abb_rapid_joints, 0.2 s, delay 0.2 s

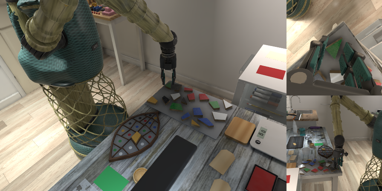R joints 128 15 40 114 -63 -46 -34, 637 -13 51, 0 0 -100, 97 26 0, 37. Torso joints 531. Camera 867 -812 668, -34 68 -65, 93 36 -10
MoveAbsJ [127.6,15.5,40.2,114.3,-62.7,-45.8,-33.9], vmax, fine, tool0;
g_MoveTo 37.4;
Set_torso [530.7];

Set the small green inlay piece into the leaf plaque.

MoveAbsJ [126.9,14.8,39.2,114.6,-63.7,-44.3,-33.0], vmax, fine, tool0;
